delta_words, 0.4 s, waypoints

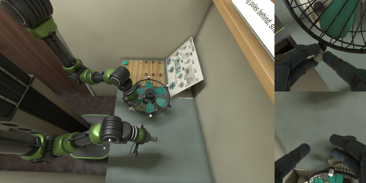R 49 641 109, 34 94 6, -93 32 20, 30, tips 0 -24 146, 12 23 147, -12 23 147. L -42 682 321, -8 99 7, 77 11 -62, 4, tips 0 11 145, 12 -9 147, -12 -9 147. Base. Camera 877, 0 86 51, 100 0 0

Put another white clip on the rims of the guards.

R right 0 tipaway 0i500500500m500500500 L right 1 down 7 away 1 tipaway 0 close 4t500497499i500502499m500502499 B500500500
